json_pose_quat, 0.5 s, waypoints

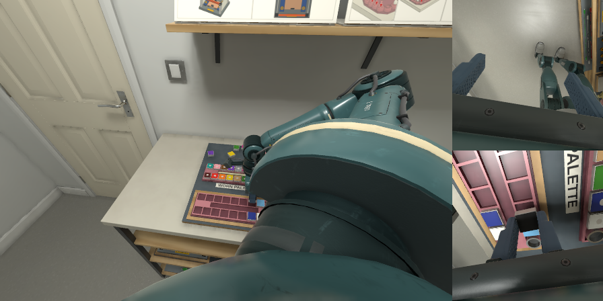R 227 -403 60, -12 4 -99, 51 -86 -9, 27. L 347 350 357, 0 0 -100, 0 -100 0, 110. Base. Head -52 41. Camera 82 -66 588, 47 -59 -66, -78 -62 0
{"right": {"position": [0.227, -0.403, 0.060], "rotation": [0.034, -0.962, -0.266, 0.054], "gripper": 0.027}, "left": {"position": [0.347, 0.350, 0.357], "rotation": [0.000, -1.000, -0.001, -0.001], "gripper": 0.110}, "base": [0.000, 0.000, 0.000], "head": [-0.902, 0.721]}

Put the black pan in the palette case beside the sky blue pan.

{"right": {"position": [0.225, -0.400, 0.051], "rotation": [0.034, -0.962, -0.264, 0.057], "gripper": 0.000}}
